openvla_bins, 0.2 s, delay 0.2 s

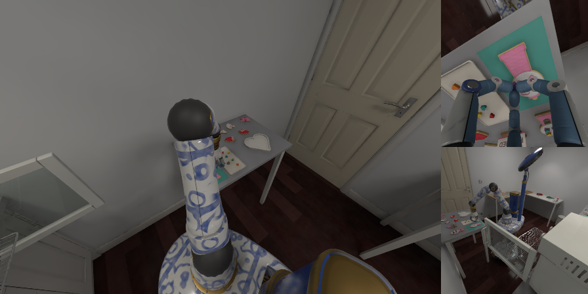R -35 107 813, 0 73 68, -93 -25 27, 7, tips 0 -12 133, 10 6 133, -10 5 133. Base. Head -58 43. Camera 678, 0 -74 -68

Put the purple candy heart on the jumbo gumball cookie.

121 134 132 128 122 124 0 128 128 128 128 128 128 128 128 128 128 128 128 128 128
